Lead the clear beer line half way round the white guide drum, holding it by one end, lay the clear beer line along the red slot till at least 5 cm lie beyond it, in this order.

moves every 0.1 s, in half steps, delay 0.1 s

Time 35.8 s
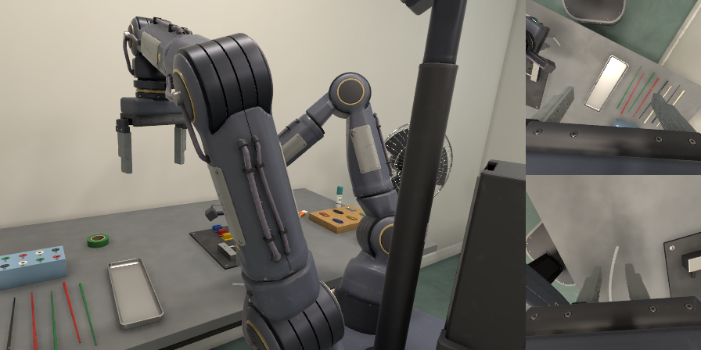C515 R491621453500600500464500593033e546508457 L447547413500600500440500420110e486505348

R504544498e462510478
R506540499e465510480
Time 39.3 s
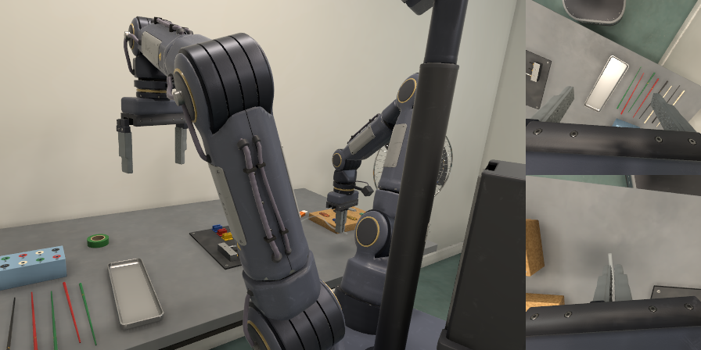C515 R569614514497600500435498424004e591505458 L447547414500600500440500420110e486505348

R558494573516448520500
R556494576509440515500
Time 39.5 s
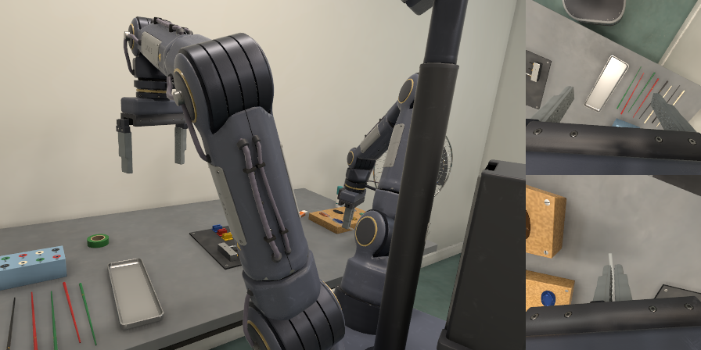C515 R575614522488599506450499413004e590506460 L447547414500600500440500420110e486505348

R551492580505432510500
R545492596503422507500
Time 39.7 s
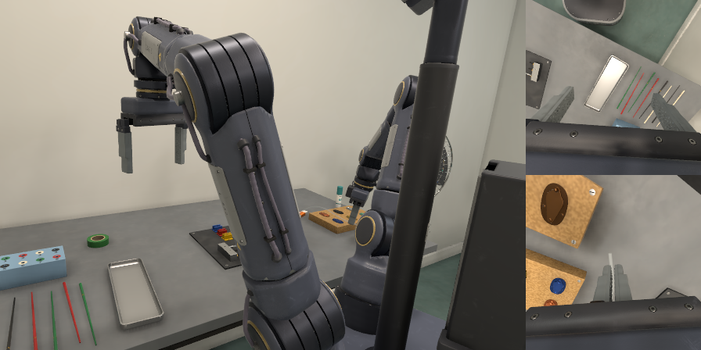C515 R580613528483598505466499406004e589507464 L447547414500600500440500420110e486505348

R536492607500416500500
R524494611498416496500
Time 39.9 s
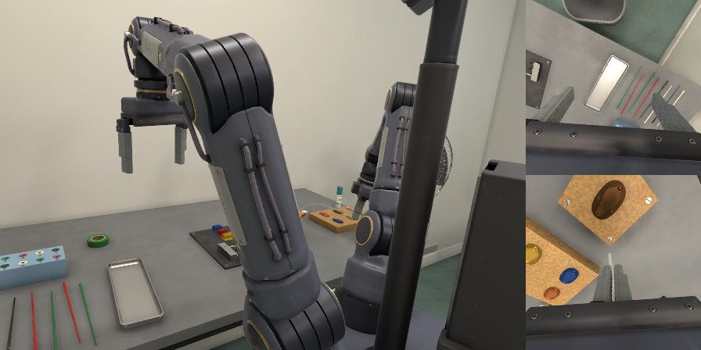C515 R586612542479598498502499400004e586514481 L447547414500600500440500420110e486505348

R512492610498420496500
R498492603498426496500
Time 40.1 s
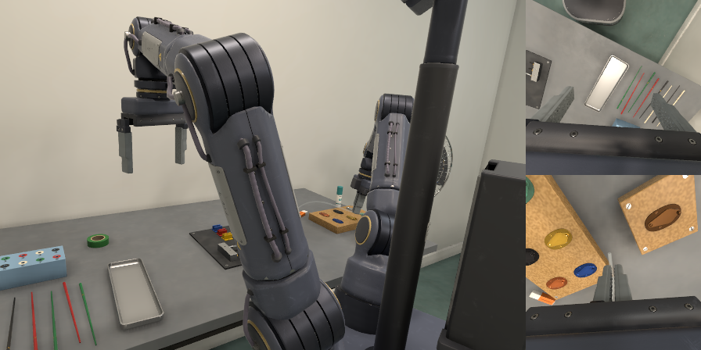C515 R588612551481598492526497404004e585519487 L447547414500600500440500420110e486505348

R485492593499432494500
R472492591502430489500
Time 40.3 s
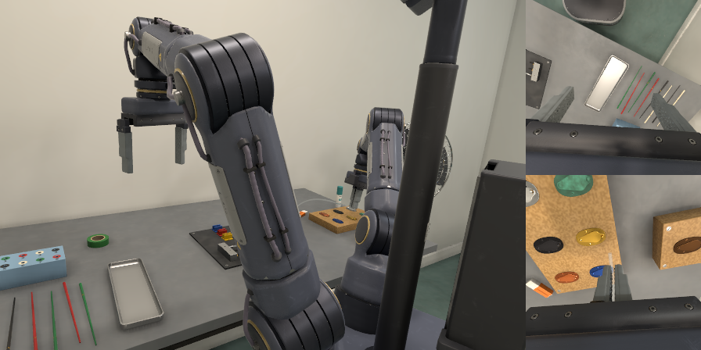C515 R588611563485598486552495415004e584528498 L447547414500600500440500420110e486505348

R453494591514428478500
R433492597528426471500
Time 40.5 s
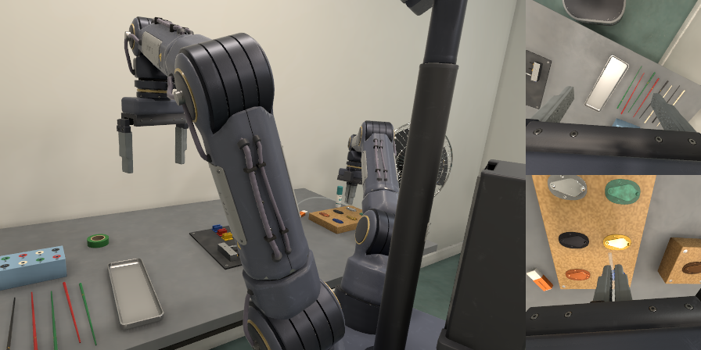C515 R586610573493598483573493432004e581539506 L447547414500600500440500420110e486505348

R423490598543432466500
R417490596552438467500
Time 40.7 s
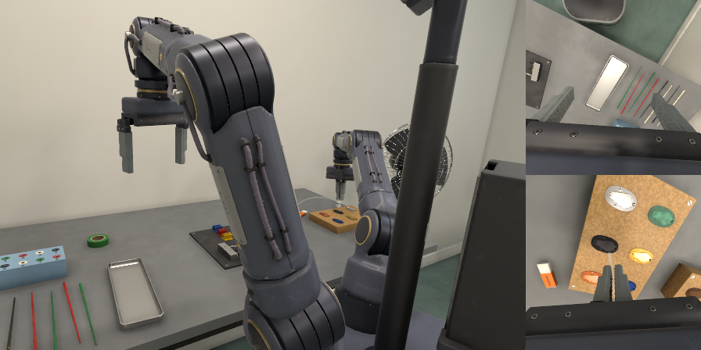C515 R576610587511599496591489459004e570545510 L447547414500600500440500420110e486505348

R408490591550446475500
R396492580540454483500
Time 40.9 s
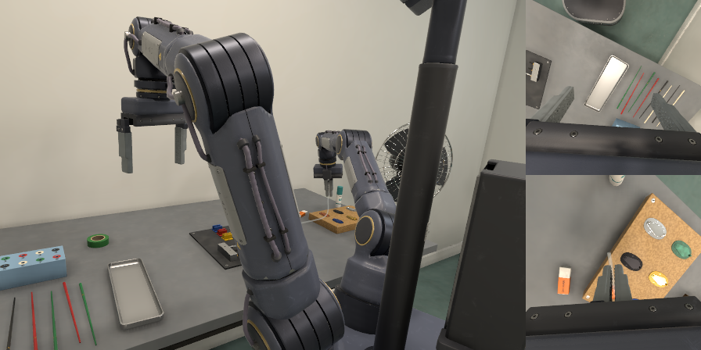C515 R567610597521596518596484478004e563544509 L447547414500600500440500420110e486505348

R374496566534462488500
R353496551531466492500
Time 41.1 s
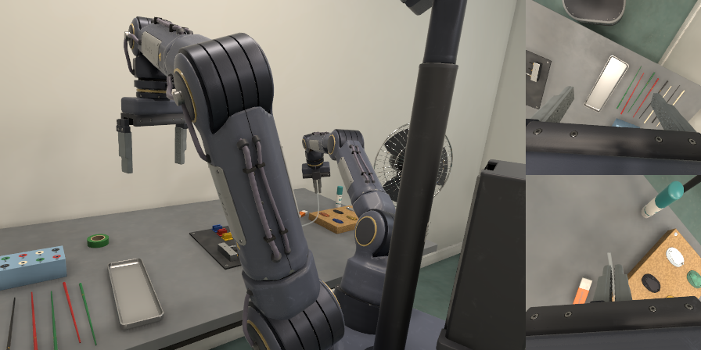C515 R555610606522592533598480492004e557547510 L447547414500600500440500420110e486505348

R342496531528470494500
R341496514523470498500
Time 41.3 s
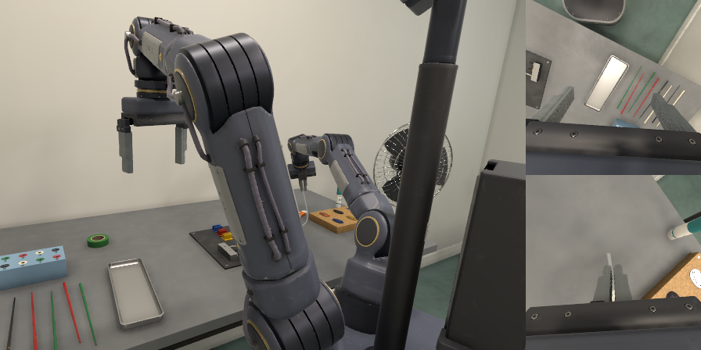C515 R543610610521588542597478499004e553549510 L447547414500600500440500420110e486505348

R353496491516470498500
R359494471511470498500
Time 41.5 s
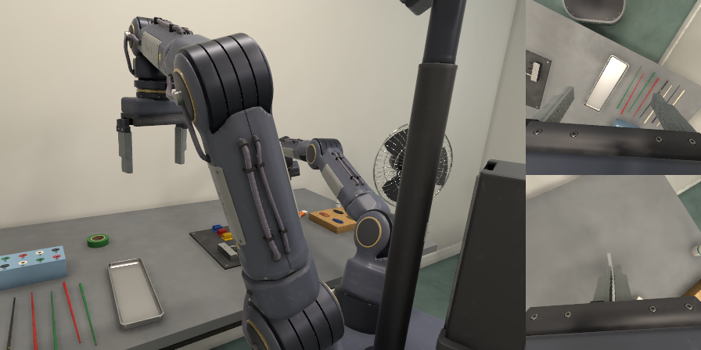C515 R526610612517584551597476508004e545552509 L447547414500600500440500420110e486505348

R363494454507472497500
R367496445505472496500
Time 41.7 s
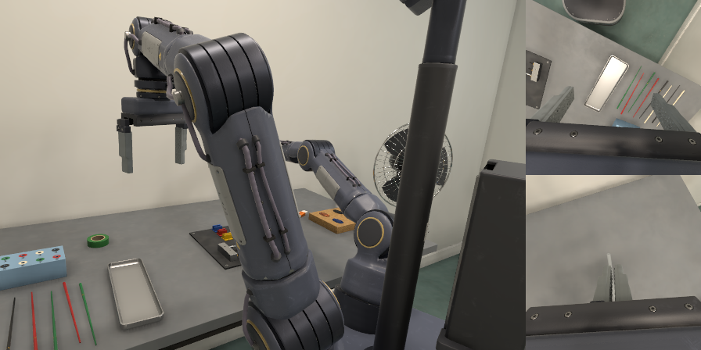C515 R510610609512582556595474518004e539553506 L447547414500600500440500420110e486505348

R360498436504472498500
R363498428504472498500
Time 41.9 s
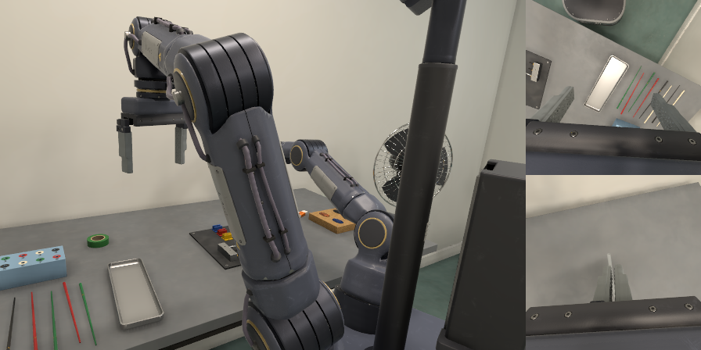C515 R495610603507581559592472528004e533552503 L447547414500600500440500420110e486505348

R367498422504474498500
R377494418502474497500
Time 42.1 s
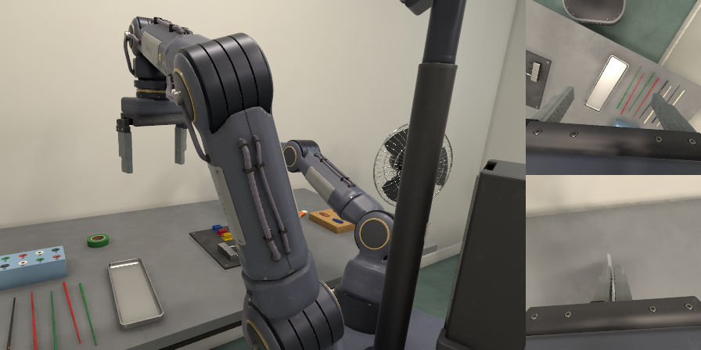C515 R476610594500580561587470539004e524553497 L447547414500600500440500420110e486505348

R383490408502474494500
R391486396502476494500
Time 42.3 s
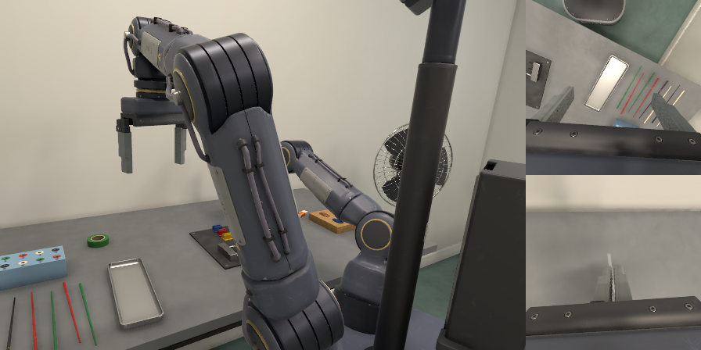C515 R465610587496579561584469545004e521553495 L447547414500600500440500420110e486505348

R397486386502478494500
R406486384501478491500
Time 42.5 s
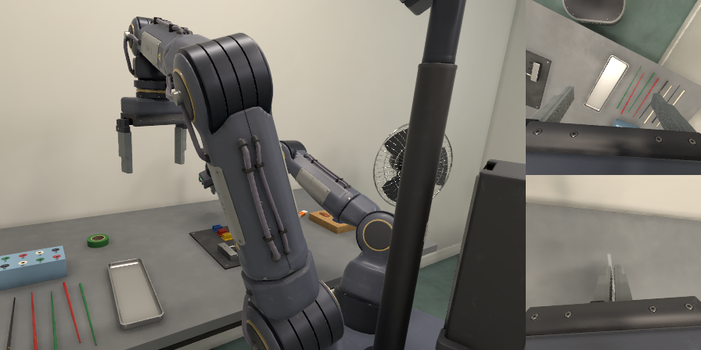C515 R453609576493579561578466553004e516552489 L447547414500600500440500420110e486505348

R419488386502480489500
R433492383501482487500
